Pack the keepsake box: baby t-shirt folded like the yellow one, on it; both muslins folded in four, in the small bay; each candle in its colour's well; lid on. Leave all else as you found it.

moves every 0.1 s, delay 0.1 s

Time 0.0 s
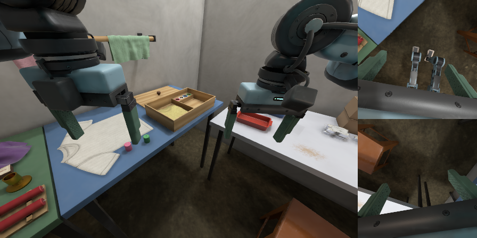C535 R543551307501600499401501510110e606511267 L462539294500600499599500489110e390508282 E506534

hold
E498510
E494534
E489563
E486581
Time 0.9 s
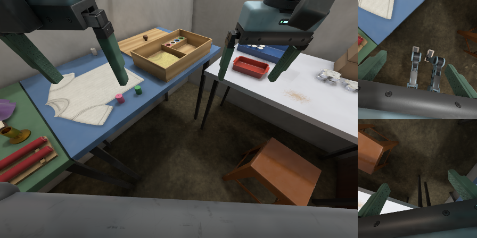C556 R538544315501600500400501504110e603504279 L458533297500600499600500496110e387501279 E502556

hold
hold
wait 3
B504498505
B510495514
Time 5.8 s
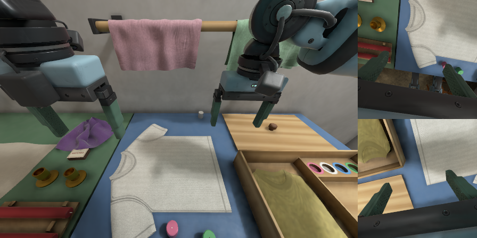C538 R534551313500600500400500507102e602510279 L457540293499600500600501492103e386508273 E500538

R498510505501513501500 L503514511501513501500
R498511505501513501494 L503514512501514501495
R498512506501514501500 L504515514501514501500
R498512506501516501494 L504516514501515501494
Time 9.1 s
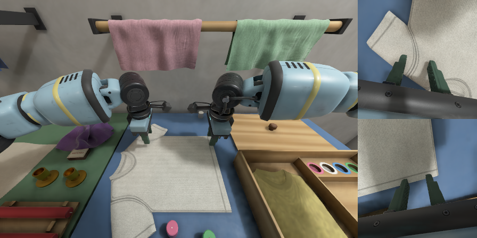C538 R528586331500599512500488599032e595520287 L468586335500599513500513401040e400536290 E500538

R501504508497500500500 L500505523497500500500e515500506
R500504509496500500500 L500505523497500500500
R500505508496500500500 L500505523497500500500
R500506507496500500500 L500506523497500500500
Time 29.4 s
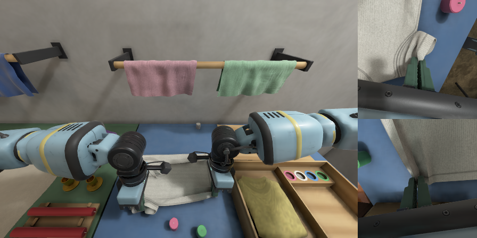C538 R528614295499596473500527596004e598533291 L468608285500596472500472404003e392548288 E500538

R500495506491500500500 L499488526489500500500
R500496507490500500500 L499489529489500500500
R500497508490500500500 L500493530489500500500e515499508
R500499508490500500500 L500499530490500500500
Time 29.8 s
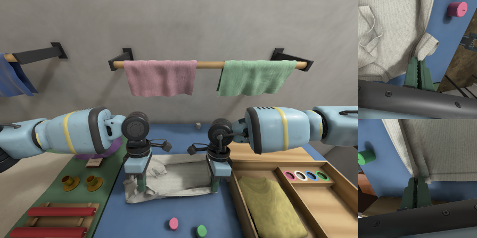C538 R528612298500592460500540592004e595535292 L468603297500590456500456410003e396547291 E500538

R500500508490500500500 L500503529490500500500
R500500507490500500500 L500507527491500500500
R501501507491500500500 L500509524491500500500
R501501506492500500500 L500509521492500500500
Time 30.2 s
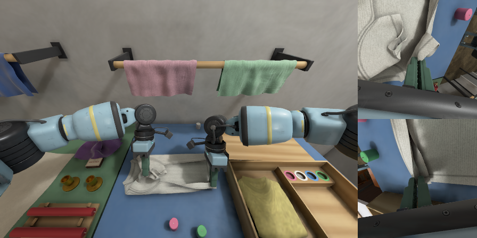C538 R528612301499585447500553585004e592539294 L468605309500583444500444417003e405551294 E500538

R500502505494500500500 L500509518494500501500
R500502504495500500500 L499509515495500501500
R500503503495500500500 L499510512495500500500
R500503503496499500500 L500510511496500500500
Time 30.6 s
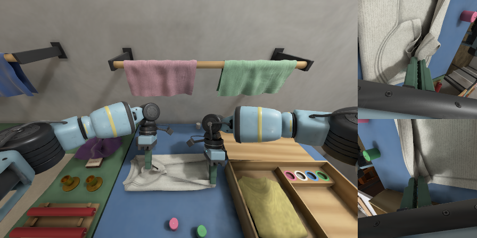C538 R528613303499580440500560580004e588543296 L468609316500577436500436423003e413555297 E500538

R500503503496500500500 L500510509497500500500
R500502502497500500500 L500508506497500500500
R500502501498500500500 L500505503
hold
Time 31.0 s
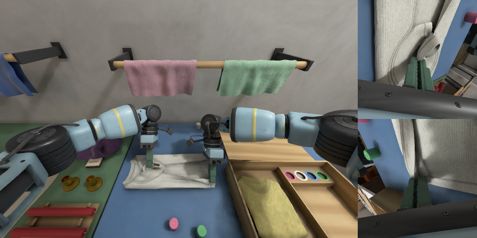C538 R528614304500577436500564577004e586545296 L468612319500575433500433425003e418557297 E500538

hold
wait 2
R500499500501500500509 L500500501500500500511
R500499501502500500519 L500500501502500500521
R500499503502500500500 L500499502503500500500e497494500
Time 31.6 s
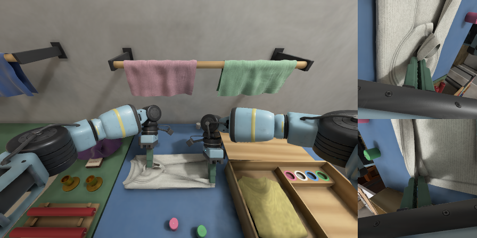C538 R528614304500577437500563577013e587544296 L468613319500575434500434425015e418557297 E500538

R500499505503500500500 L500499504504500500500
R500499506503500500500 L500499505505500500500
R500500506504500500500 L500500504506500500500
R500500507504500500500 L500499505508500500500
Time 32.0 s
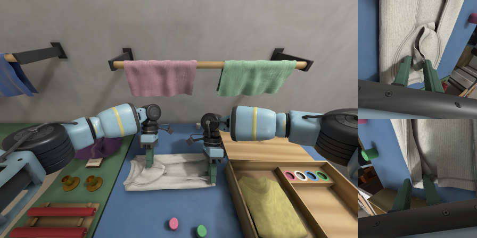C538 R528614306500580440500560580023e587543296 L468612320500579439500439421024e416555297 E500538

R500499507505500500500 L500498506509500500500
R500498508506500500500 L500497506510500500500
R500498508506500500500 L500497506510500500500
R500498506506500500500 L500497506511500500500
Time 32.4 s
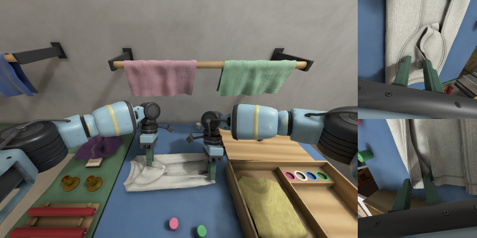C538 R528613309500584446500554584023e587541296 L468611323500587451500451413024e412552297 E500538

R500497504507499500503 L500496506511500500500
R500497503510496501500 L501495505512504499500
R500496502512493502500e508485496 L503495505513508498503e492489498
R500494501514490503500 L504495505513510498500e494488499
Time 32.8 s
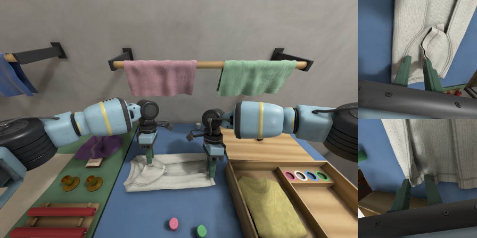C538 R528612311500590457496543590026e590537295 L468610325499594466496466406025e408548295 E500538

R500493500514489503500 L506494505512511498500
R500493500513490502500 L508494504511511498500
R500491501513490502503 L509492504511510498500
R500491500512491503500 L509493502511509498500
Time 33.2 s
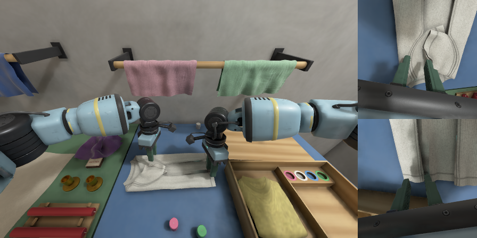C538 R528609311502597477480523595026e594531292 L471607327498599484480484403027e406544295 E500538

R500491500511492503500 L509493502510509498503
R501493500509493502500 L508494502508508499500
R500494500508494501500 L507496501507506499500
R500496500505496501500 L505498501504504499500
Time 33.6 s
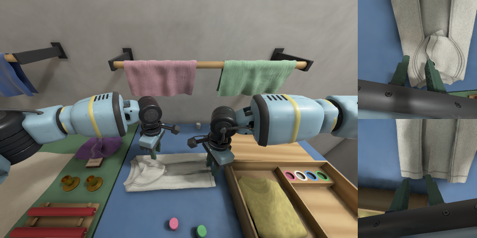C538 R528606311500600492468507594029e598528290 L475604328499600498468498405030e405543295 E500538

hold
hold
hold
hold
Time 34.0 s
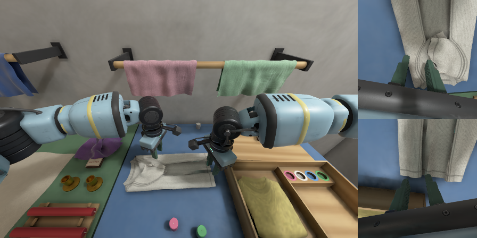C538 R528605311499600495466504594029e599528289 L476604328500600500466500406030e405542295 E500538

hold
R500500498500496500500 L504500501500503500500
R499500497500493500500 L509500502500506500500
R499500497501491500500 L512500502500509500500
R499501496501489500503 L512500502500510500500
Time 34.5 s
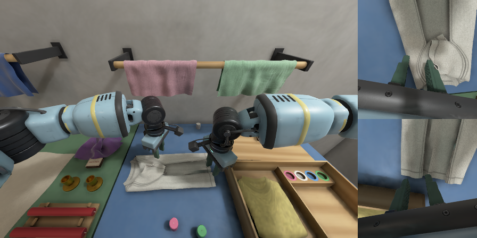C538 R528605310500600496458504590029e598528289 L479604329500600500458500409030e408543296 E500538

R500500496501488500500e498497500 L514500503500511500500
R500500496501487500500 L515500504500511500503
R499500496501487500500 L516500503500512500500
R499501495500486500500 L517500503500513500500
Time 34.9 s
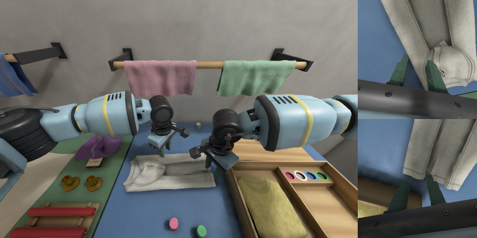C538 R528605309500600497443503582032e598527289 L484604330500600500446500416033e413543297 E500538

R499500496500485500500 L518500504500513500500
R499500496501484500500 L519500503500514500500e520497504
R499500496501484501500 L519500503501515500500
R498500496501483501503 L520499503501515500503
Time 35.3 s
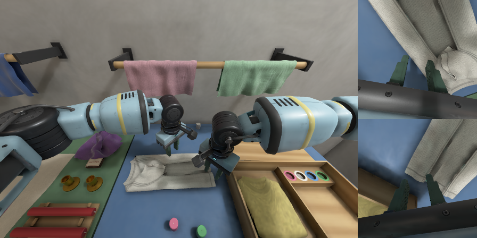C538 R527605307501600498426502567032e598528289 L492604331500600500429500429033e420543299 E500538

R498501496501483500500 L521500503500515500500
R499501497501483500500e499497500 L521500503500516500500
R499501497501482500500 L521500503500516500500
R499501498501482500500 L522500503500516500500
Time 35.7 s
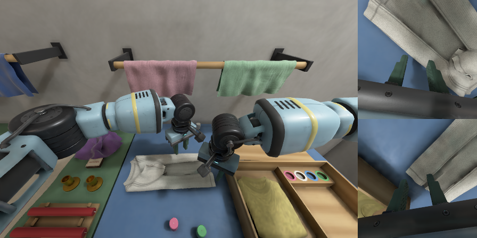C538 R527606306500600499411500546035e599528289 L501604333500600500415500448036e429544300 E500538

R498502498501484500500 L524502502500515500500
R498503499501486501500 L526504502501514500500
R498505499500486500500 L527506502501513500500
R498507499500486500500 L527508502500513500500
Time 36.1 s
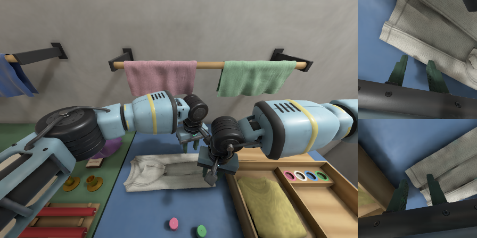C538 R526607305500600500402500521035e598529290 L513606334500600500405500470036e443545300 E500538

R498508499500487500500 L525510502500512500500
R499509499500487500500 L522511502500512500500
R499509500500488500500 L517511501500512500500
R499509500500489500500 L512511500501511500500
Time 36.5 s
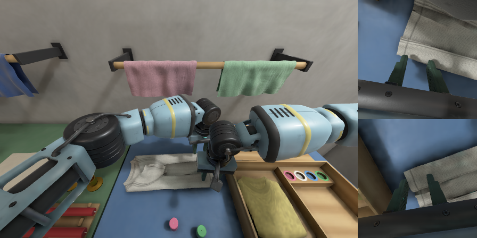C538 R525611304500600500400500502035e598532291 L522610334500600500401500488036e455549297 E500538

R500508500500493500500 L507509501501507500500
R500508500500497500500 L504508501
R500508500 L503508500
R500508500e498500501 L502508499500500500500
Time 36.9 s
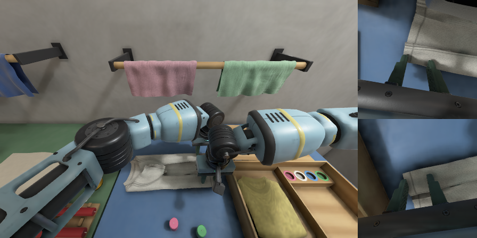C538 R525614304500600500400500495035e597534291 L525614334500600500400500495036e458551296 E500538

R500507500e498499501 L501507500
R500507500e499503501 L501506501
R500507500 L501507500e502501500
R500505500 L501505500
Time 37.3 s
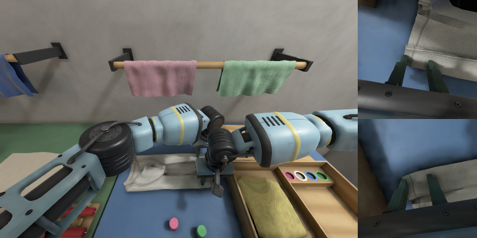C538 R525617304500600500400500495035e597534292 L525617334500600500400500495036e458552296 E500538

R500504500
hold
hold
R499501500500500500496 L499502500500500500495
R498501500500500500490 L498502500500500500490
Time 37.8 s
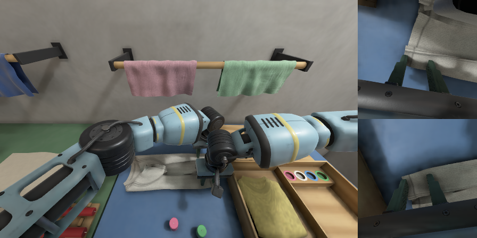C538 R525618304499600500400499495035e596535292 L525617334500600501400500494036e459552296 E500538

R497501500 L497502500
R498501500500500499497 L496502500500500500496
R498501500 L496501501
R498501500500500500495 L497501501499500501495
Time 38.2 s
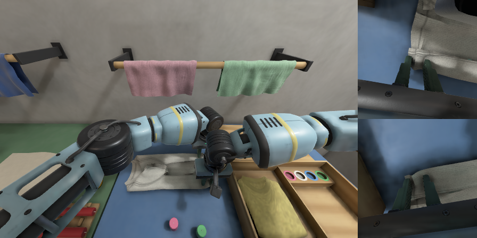C538 R524618304499600500400500495022e595535292 L525617334500600501400500495023e457552297 E500538

R497501500 L497502500
R498502500500500500496 L497502499500500500496
R497502500 L496501500
R497501500499500500496 L497501500500500500495
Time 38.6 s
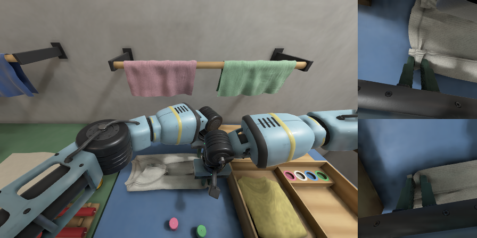C538 R523618304499600501400499495014e594535293 L523617334500600500400500495014e456552297 E500538

L497502501
R498502501500500500497 L497502501500500500497
R497502500 L496501500
R497501500 L496501500
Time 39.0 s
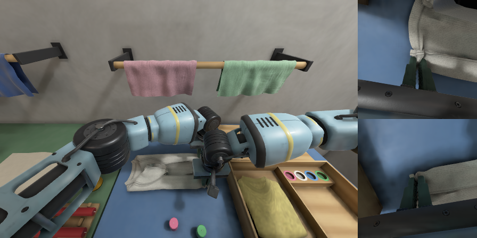C538 R522618304499600501400499495005e594535293 L522617335500600501400501495007e454552297 E500538

R497501500 L497502500
R497501500 L497501500
hold
hold
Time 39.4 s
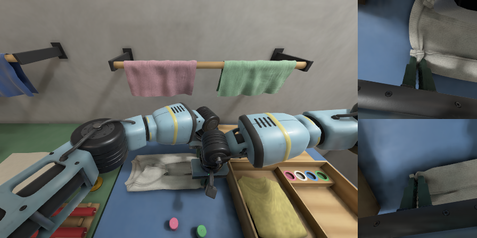C538 R521618304499600501400499495005e593535294 L521617334500600501400500495007e453552298 E500538

hold
R500499500500500499500 L500499500
R500496500500500498500 L500497500500500499500
R501493500500500497500 L501493500500500498500
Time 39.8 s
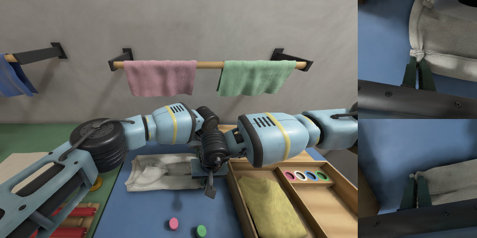C538 R521617304500600501400500495005e592535294 L521617334500600500400500495007e453551297 E500538

R502490500499500497500 L502491500500500497500
R503487500500500497495 L503488500500500496500
R505484499500500496500 L505485499500500495500
R509480497500500494500 L510480498500500494500
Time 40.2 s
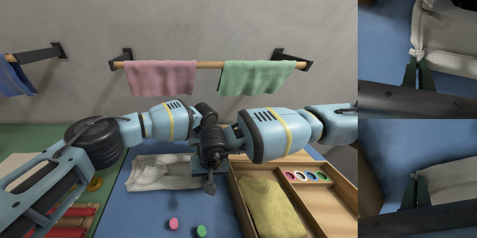C538 R523612304506600500400506495003e591531293 L523611334507600500400507495007e450550298 E500538

R514477497500500493500e500482496 L514477497500500494500
R518476496500500493500e503481494 L517476496500500493500
R519477495499500493500e506482493 L519477495500500493500
R518480495499500493500 L519480496500500493500
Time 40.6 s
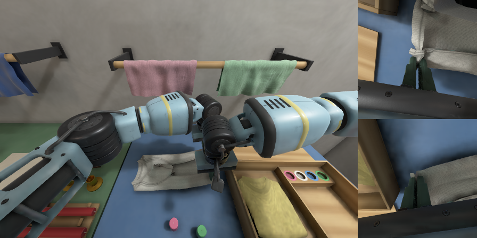C538 R529601303516599500401516494003e593523291 L530601333516599501401516495007e451546298 E500538

R517484496500500493500 L518484496500500493500
R516486496500500494500 L516486497500500494500
R516488497500500494500 L515488497500500494500
R515490497500500495500 L514490497500500495500e503495499
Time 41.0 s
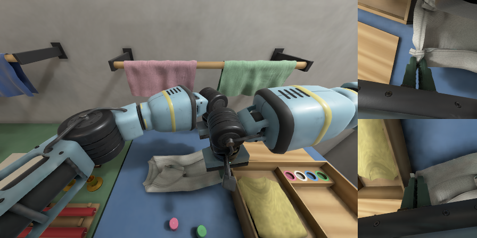C538 R536596301524597500403524494003e595520289 L536596331524597501403524495007e452545298 E500538

R512493497500500495500 L512493497500500496500
R507496498 L507496499
R502499500 L502499500
hold
